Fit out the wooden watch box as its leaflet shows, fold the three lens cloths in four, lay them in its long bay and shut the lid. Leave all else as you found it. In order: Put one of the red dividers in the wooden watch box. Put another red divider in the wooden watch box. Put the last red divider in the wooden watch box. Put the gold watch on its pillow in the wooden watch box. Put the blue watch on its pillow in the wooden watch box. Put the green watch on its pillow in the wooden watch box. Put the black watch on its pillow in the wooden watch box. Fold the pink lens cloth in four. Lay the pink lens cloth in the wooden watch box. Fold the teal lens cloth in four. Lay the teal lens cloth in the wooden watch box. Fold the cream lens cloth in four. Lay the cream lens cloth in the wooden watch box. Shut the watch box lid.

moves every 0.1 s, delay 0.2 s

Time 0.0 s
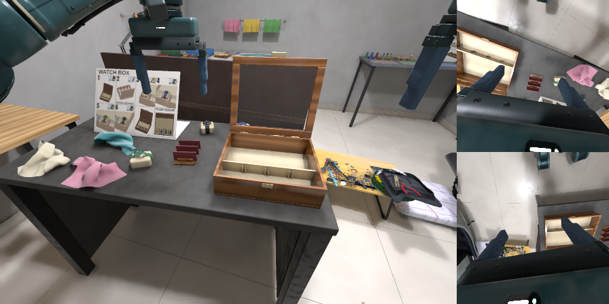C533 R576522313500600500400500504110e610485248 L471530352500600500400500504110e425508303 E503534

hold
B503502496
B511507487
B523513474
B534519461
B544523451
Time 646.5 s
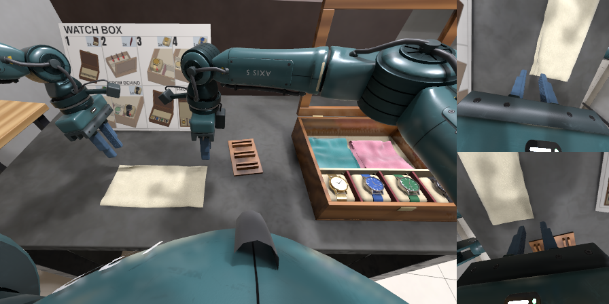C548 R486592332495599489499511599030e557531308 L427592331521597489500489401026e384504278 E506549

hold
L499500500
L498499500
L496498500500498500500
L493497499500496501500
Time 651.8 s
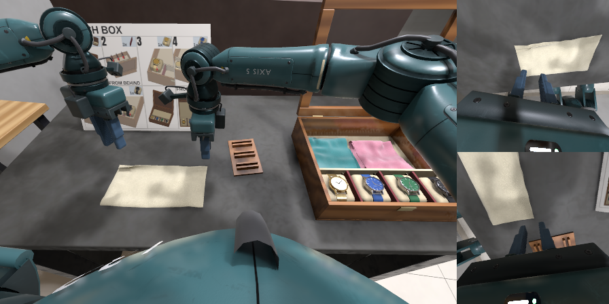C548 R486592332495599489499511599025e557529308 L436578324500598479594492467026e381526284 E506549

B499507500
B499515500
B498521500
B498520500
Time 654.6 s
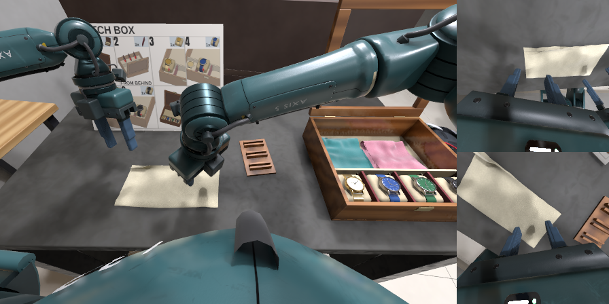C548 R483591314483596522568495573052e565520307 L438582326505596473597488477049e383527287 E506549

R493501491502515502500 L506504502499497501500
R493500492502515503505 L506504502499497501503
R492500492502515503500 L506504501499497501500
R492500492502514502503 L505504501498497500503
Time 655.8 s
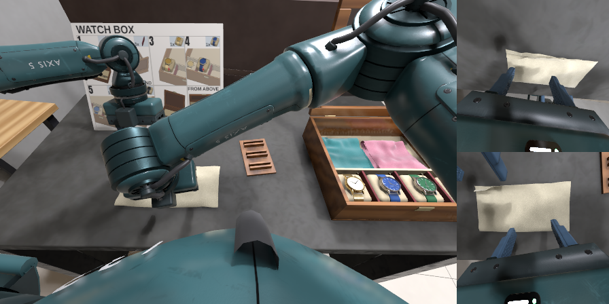C548 R471592304495593536599499516076e543519305 L451589328503595470600495493076e391528296 E506549

R488509499499507501500 L519514497
R491512500500504500500 L514514497500498501500
R494513501500502500500 L510514497
R496512502500501500505 L507512498500499500505
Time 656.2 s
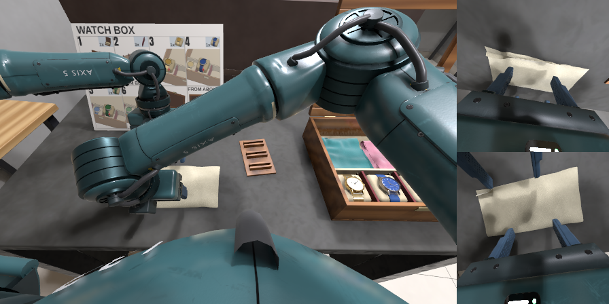C548 R465596303500593536600500501077e534522303 L460596327500596470600500499077e398529302 E506549

R498510503 L505510498
R498507501500500500497 L503507498
L502504499501500500497
R500501500
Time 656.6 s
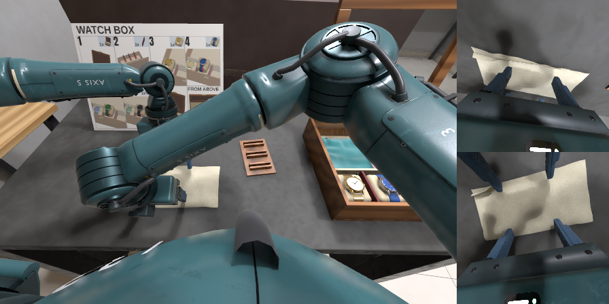C548 R464601304500593536600500500082e532525303 L463600326500595470600500500082e400531304 E506549

hold
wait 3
R500501500 L499501500
R500503500 L499503500
R501505500 L500505500
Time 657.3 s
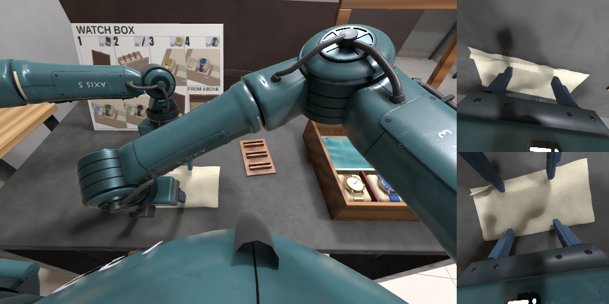C548 R463601304500593536600500500079e531525303 L463601326500596471600500500079e400532304 E506549

R501505500 L500505500
R501505500 L500505500
R500505500 L499506500
R500505500 L500506500
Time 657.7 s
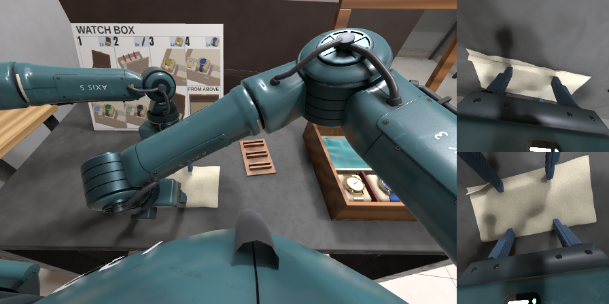C548 R464603304500593535600500500079e531526303 L463603325500596471600500500079e401532305 E506549

R500505501e501506501 L500505500
R500505500e503510502 L500505500
R500500500e501498500 L500499500
hold
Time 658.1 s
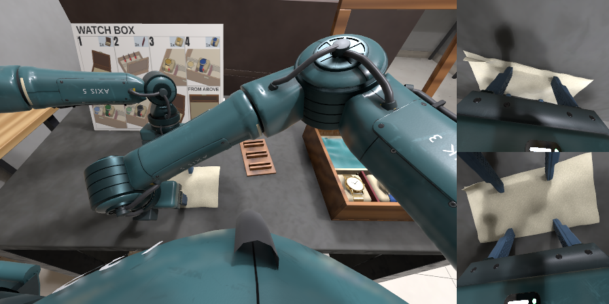C548 R464605304500593536600500500079e531528303 L463605326500596471600500500079e401533305 E506549

hold
R500500500500500500500
R500500500
hold
R501500500 L500501500
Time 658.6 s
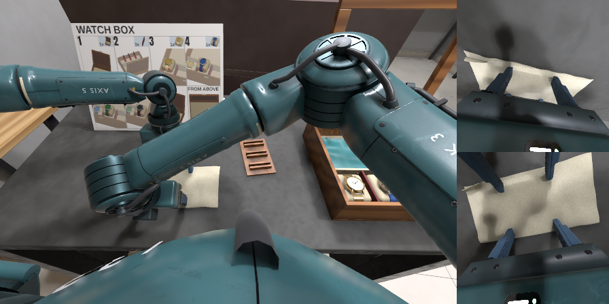C548 R464604304500593536600500500079e531527303 L463605326500596471600500500079e401533305 E506549

R501501501 L500502499
R500502501 L500503499
R500503501 L500504499
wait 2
R500503501500500500490 L500503499499500500490
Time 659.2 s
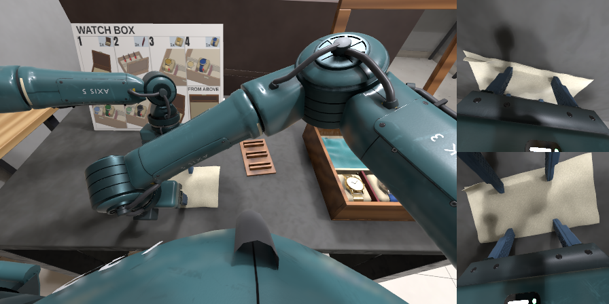C548 R464605305500593536600500500079e531527303 L463605326500596471600500500079e401533305 E506549

hold
hold
R500503500500500500497 L500503500500500500497
hold
hold
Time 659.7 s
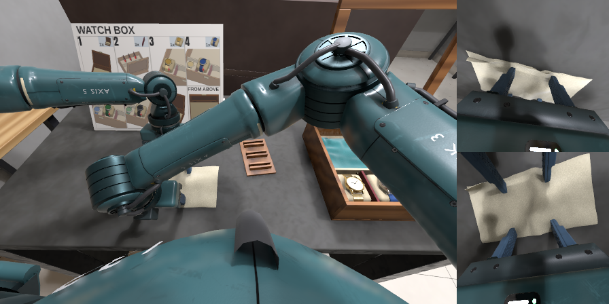C548 R464604305500593536600500500069e531527303 L463605325500596471600500500069e401533305 E506549

R500503500499500500490 L499503499499500500490
hold
hold
hold
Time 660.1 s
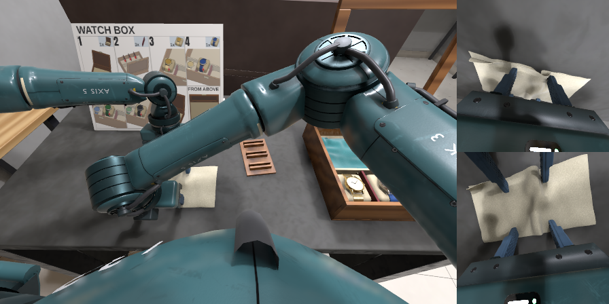C548 R464604305500593536600500500058e531527303 L463605325500596471600500500058e401533305 E506549

hold
L500504500
hold
hold
hold
hold
L499503500
hold
hold
hold
hold
L500504500
hold
hold
hold
hold
L499503500
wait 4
L500504500
hold
R500504501
hold
R500503500 L499503500
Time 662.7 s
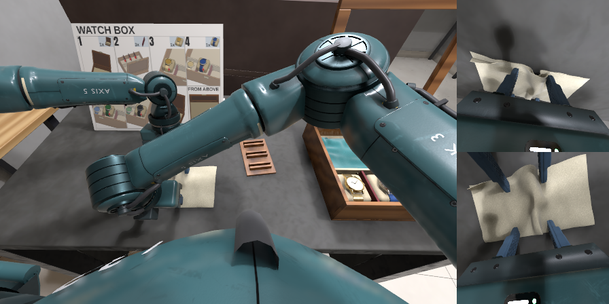C548 R464604305500593536600500500057e531527303 L463605325500596470600500500057e401533305 E506549

hold
hold
hold
L500504500
hold
hold
hold
L499503500
hold
hold
hold
L500504500
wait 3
R500504501 L499503500
hold
R500503500
hold
L500504500
R500503500500500500490 L500504500500500500490
R500503500500500500490 L499503500500500500490
R500503501500500500490 L499503499500500500490
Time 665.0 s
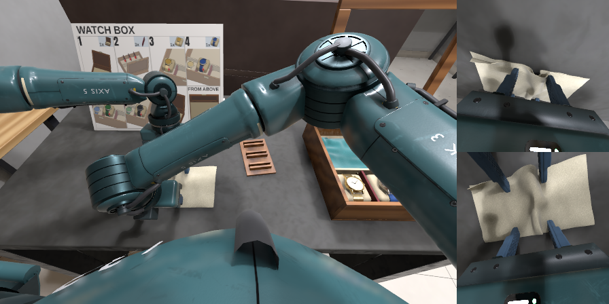C548 R464604305500593536600500500056e531527303 L463605326500596471600500500054e401534305 E506549

hold
hold
L500504500
R500503500500500500490 L500504500500500500490
R500503500500500500490
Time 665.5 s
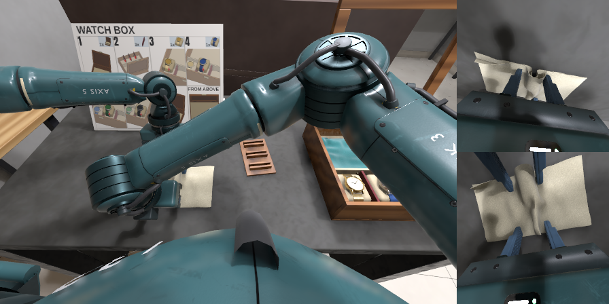C548 R464604305500593536600500500046e531527303 L463605325500596471600500501044e401534305 E506549

R500503500500500500496 L499503500
hold
hold
hold
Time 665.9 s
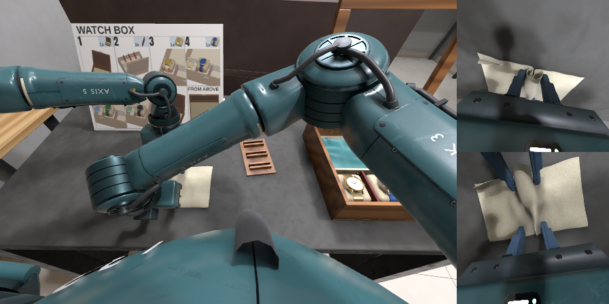C548 R464604305500593536600500500033e531527303 L463605326500596471600500500034e401534305 E506549

R500504500499499500490 L499504499500500500490
hold
R500503500500500500497
L500503500499500500497
hold
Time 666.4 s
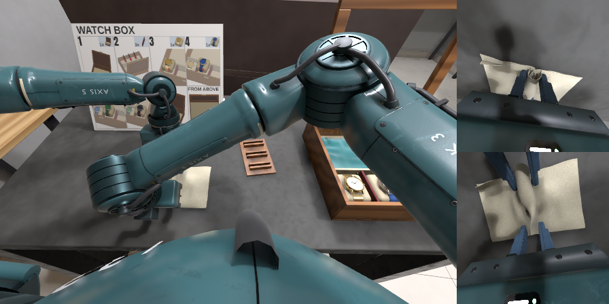C548 R464604305499593536600501500023e531527303 L463605325500596471600500501024e400534305 E506549

L500504500
R500503500499500499490 L500504500500500500490
hold
R500503500500500500497 L499504500500500500497
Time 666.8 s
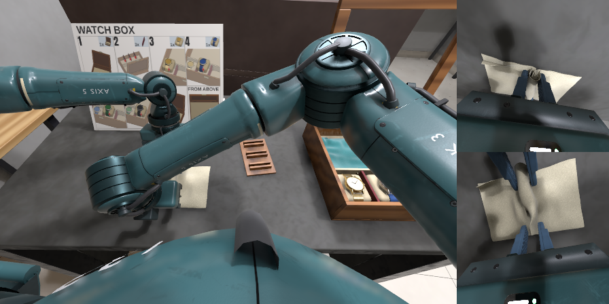C548 R464604305499593536600501500021e531527303 L463605325500596471600500501021e401534305 E506549

R500503500500500500494
R501504500500500500495 L499503500500500500495
L499503500500500500495
R500503500 L499504500
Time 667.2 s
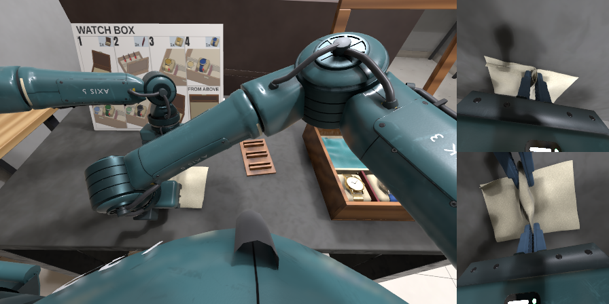C548 R464604305500593536600500500004e531527303 L463605325500596471600500501010e400534305 E506549

hold
R500503500499500500490
hold
hold
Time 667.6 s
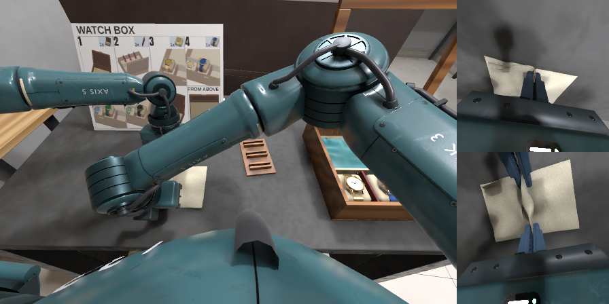C548 R464604305500593537600500500003e531527303 L463605325501596471600500501003e400534305 E506549

L499503500
hold
R500504500
L499504500
R500503500
hold
hold
hold
L499503500
hold
hold
L499504500
hold
hold
R500504500
hold
R500503500 L499503500
hold
hold
L499504500
hold
hold
hold
L499503500
R500504500
hold
R500503500
L499504500
hold
hold
hold
L499503500
hold
hold
hold
L499504500
hold
hold
R500504500 L499503500
hold
R500503500
L499504500
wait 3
R500500500 L499500500
R500497500 L499497500
R500491500 L500492500
R500487500 L500487500
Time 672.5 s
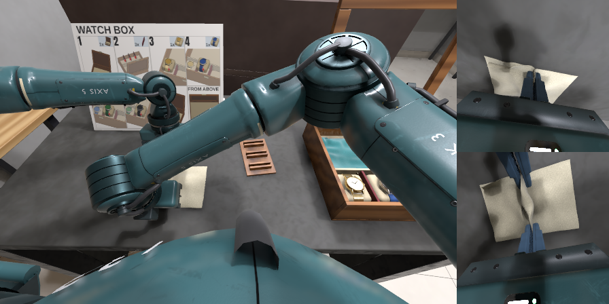C548 R464604305500593536600500500003e531527303 L463605325500596471600500501003e400534304 E506549

R500486500 L500486500
R500487500 L500486500
R500486500 L500485500
R500484500 L500484500
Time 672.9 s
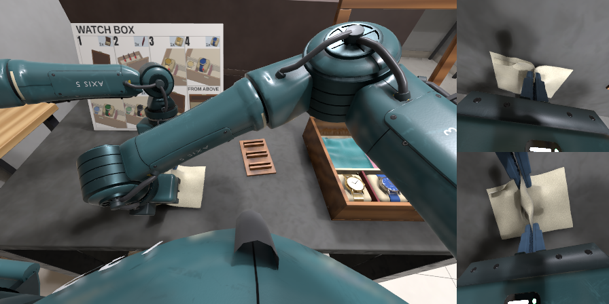C548 R464599304500593536600500500003e532525303 L463599325500596471600500501003e400532304 E506549

R500482500 L500482500
R501480500 L501480500
R501478501 L501478500
R500478501 L501478500
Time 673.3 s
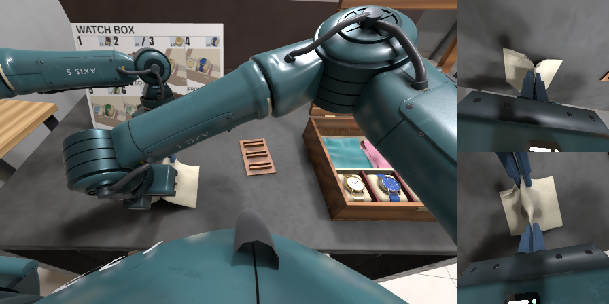C548 R464592304500593536600500500003e534522303 L463592325500596471600500501003e399529303 E506549

R500478500 L501478500
R501478500 L500478500
R501478500 L501477500
R501478500 L501478500
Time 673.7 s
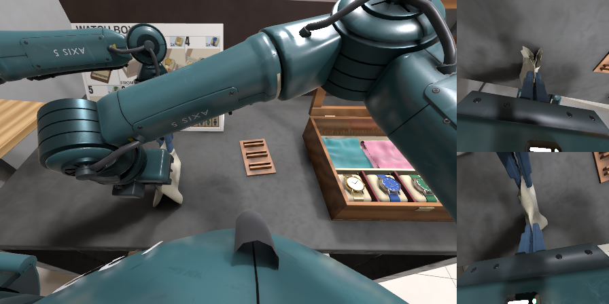C548 R464582304499593536600501500003e535517302 L464582325500596471600500501003e399525303 E506549

R501479500500500499500 L501480500
R500482501 L500482500e502489499
R500486500 L500485500
R500490500 L500490500
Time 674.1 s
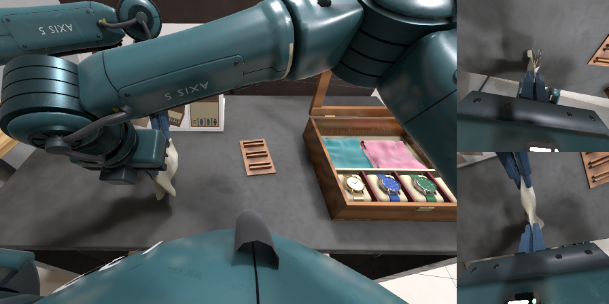C548 R464573305500593536600500500003e537513301 L464573325501596471600500501003e400522302 E506549

R500495500 L501495500
hold
hold
hold
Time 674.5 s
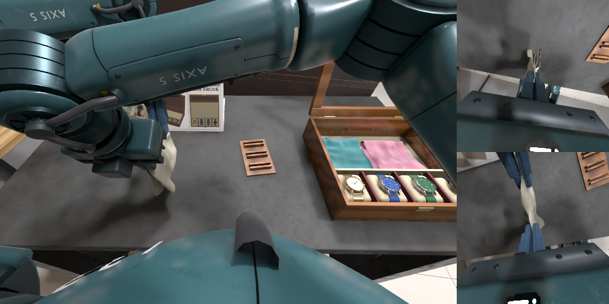C548 R464569305500593536600500500003e537511301 L464570325500596471600500501003e400519302 E506549

hold
hold
hold
hold
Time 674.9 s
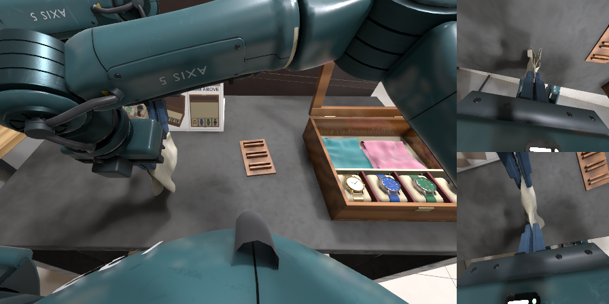C548 R464569305500593536600500500003e537511301 L464570325500596471600500501003e400519302 E506549

hold
B500496500
B500489500
B501481500
B501475500
B502470500
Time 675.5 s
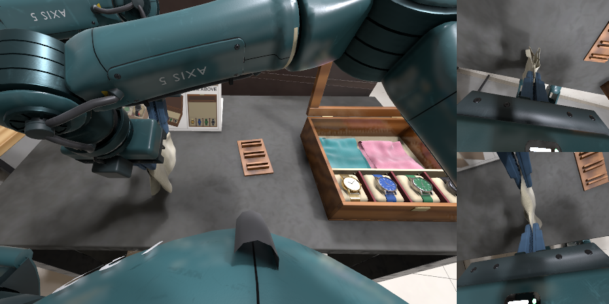C548 R464569305500593536600500500003e536511301 L464570325501596471600500501003e399519302 E506549

L500500500 B502468500
B501467500
B501469500
B501472500
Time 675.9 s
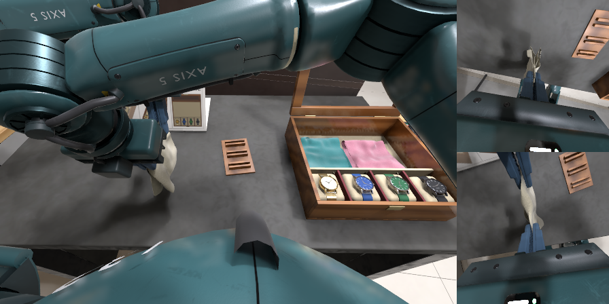C548 R464569305500593536600500500003e535511301 L464570325500596471600500501003e398519302 E506549

B501478500
B501485500
B501492501
hold
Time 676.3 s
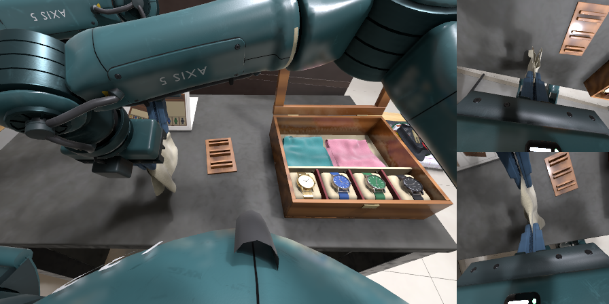C548 R464569305500593536600500500003e536511301 L464570325500596471600500501003e399519302 E506549

hold
hold
hold
R501500500 L501500500
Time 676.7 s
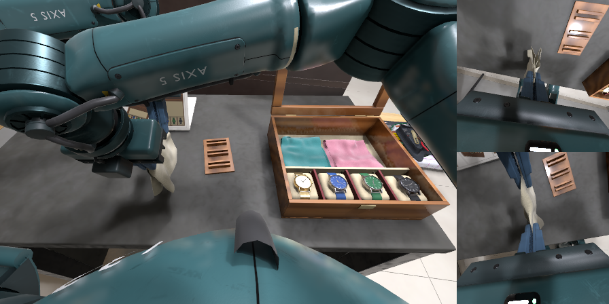C548 R464569305500593536600500500003e537511301 L464570325500596471600500501003e400519302 E506549

R508498498500496501500 L505498498500496501500
R516496496500492501500 L510496495500492501500
R524494494499489502500 L517494492500489502500
R530493492499486502500 L520493491499486502500
R534493492499485502500 L523492490499485502500
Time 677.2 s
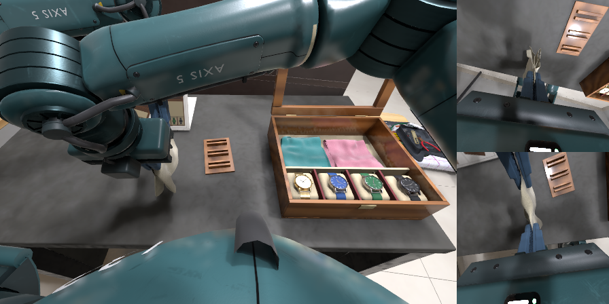C548 R468568304497593536600501506003e541510302 L466569324501596471600501506003e401518303 E506549

R535493492499485502500 L524493489499485503500
R537493492499485502500 L526493488499484503500
R539493492499484502500 L528494488499484502500
R540495493498484502500 L530494487499485502500
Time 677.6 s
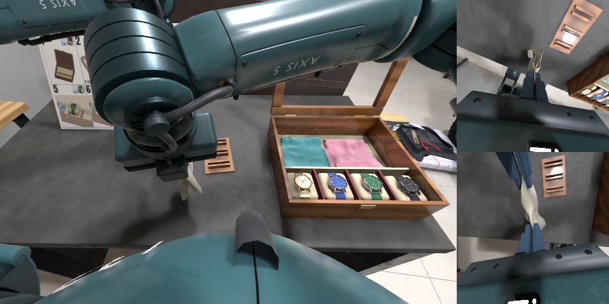C548 R482565300486593533596504527003e560510304 L476566320504596471596504527003e406515305 E506549

R540495493498485502500 L531495486498485502500
R541495493498485502500 L532495485498484502500
R542495492498484502500 L532494486498484502500
R542495492498484502500 L532494486498485502500
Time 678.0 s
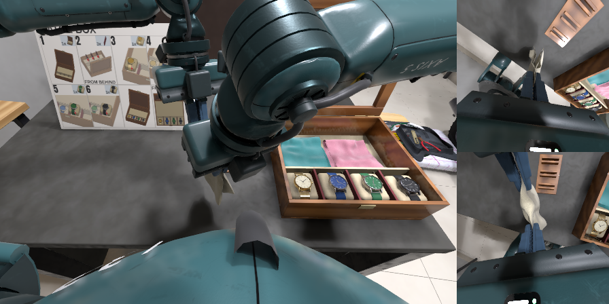C548 R499563297476593527587509548003e584514301 L488563315507595470587508548003e413512308 E506549

R542495492498485502500 L532495485498485502500e523486502
R542496492498485501500 L533497484498485502500e525487502
R541498491497485501500 L533497483498485502500
R540499491497486501500 L533498483498486502500
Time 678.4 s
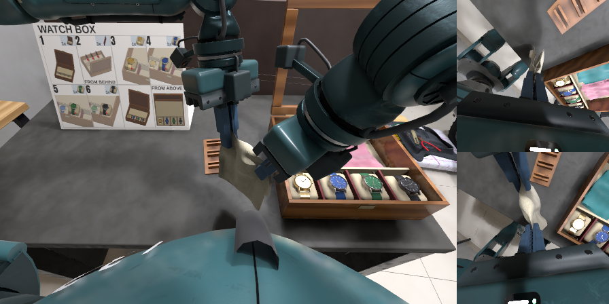C548 R517560294467593518574513566003e608522289 L502561309511595470573513567003e423507310 E506549

R540500491497486502500 L534499482497486502500
R540500490496486502500 L535500481497486502500
R540500490496486501500 L534501481497486501500
R539500490497486501500 L533501482497487501500
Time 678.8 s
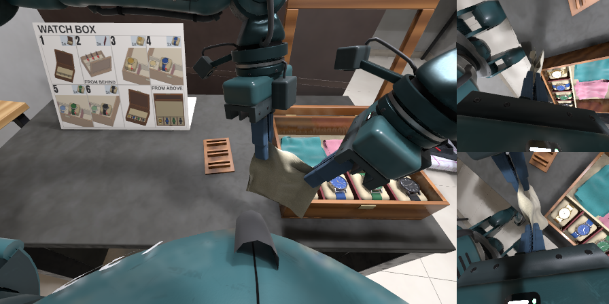C548 R534560290462592508558517580003e625530271 L517560302514594469557517580003e435503310 E506549

R538501490497487501500 L532501482497488501500
R536502491497488501500 L532502483497489501500
R533504492497490501500 L530503485497491501500
R531505492497492501500 L528504487497493501500
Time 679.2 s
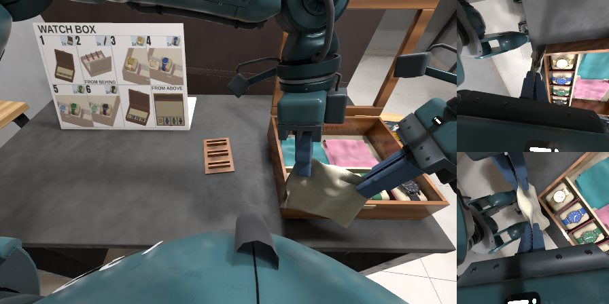C548 R551560286459591496541523588003e634534251 L531560294518593469540522589003e447500310 E506549

R529505492497493500500 L527505488497494501500
R528505493497494500500 L527506489497494500500e525498493
R527507493497495500500 L526507489497495500500e525495490
R525508493497496501500 L523507490498495500500
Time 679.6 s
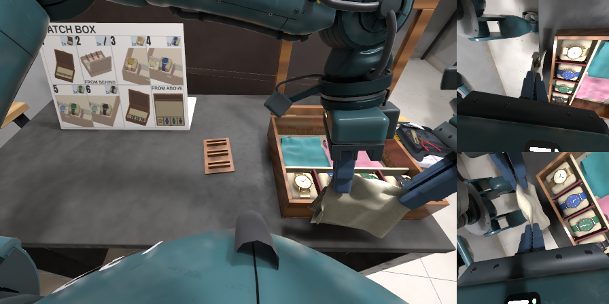C548 R564562283459590487529527592003e636535238 L544562288520592467529527592003e459500308 E506549

R521509494498496501500 L520509492498496500500
R515511497499497500500 L515510495499497500500
R511513498499498499500 L510513497499498500500
R508514499499499500500 L507514498
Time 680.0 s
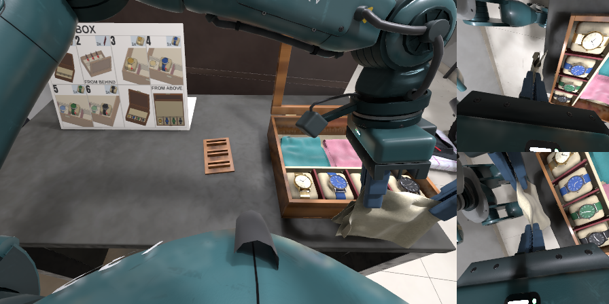C548 R575565280458589481523531593003e636534229 L554565284522591465522530593003e469500305 E506549

R506514499499499500500 L506514499
R505513499 L506513498
R505512500500499500500 L505512499499499500500
R504509500 L503509499
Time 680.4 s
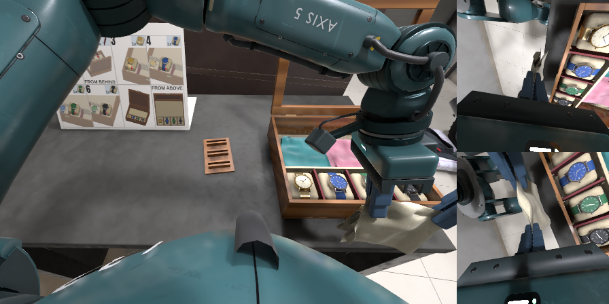C548 R579570279459589478521532592003e636534226 L558571283522591464520531593003e473503305 E506549

R503506500 L502507500
R501503499
L501501500
R500500500
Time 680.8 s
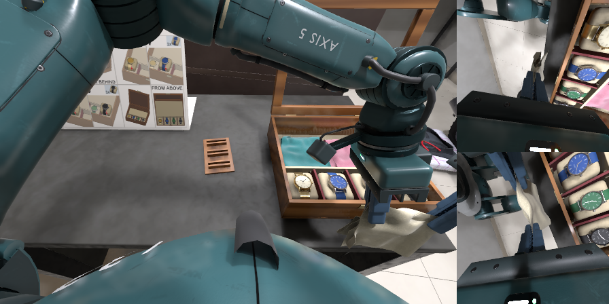C548 R580575279459589478520532593003e636534225 L559575283523590464520532593003e475505305 E506549

hold
hold
R500501504500499500500 L500500503501499500500
R500501508500498500500 L500501506501498500500
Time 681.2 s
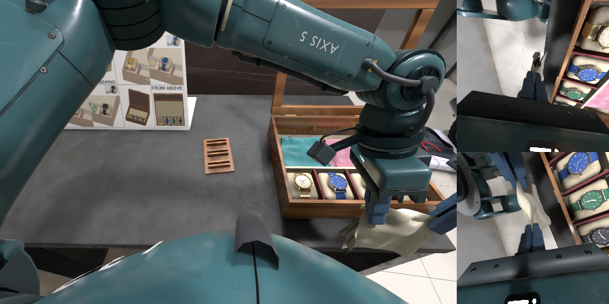C548 R581575279459589478520532593003e636534225 L560576283523590464520532593003e475505305 E506549

R500502511501497500500 L500502510501497500500
R500502514502496500500 L500502512502497500500
R500502515503496499500 L500503513502497500500
R500502516503497499500 L500503513502496500500
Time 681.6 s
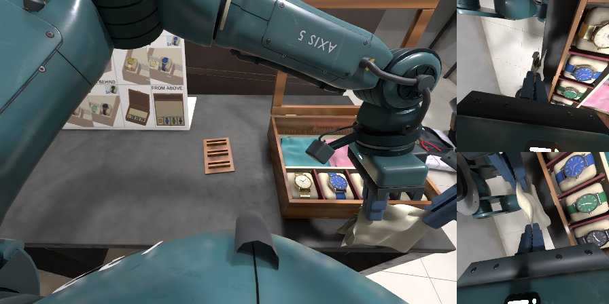C548 R581575282460589478518531593003e636535228 L560576285524591466517531594003e475505305 E506549

R500503516502497500500 L500502513502496500500
R501503515502497500500 L500501513502497499500
R500502515502497500500 L500502514502498499500
R500501516503497500500e500500515 L500502514503498500500
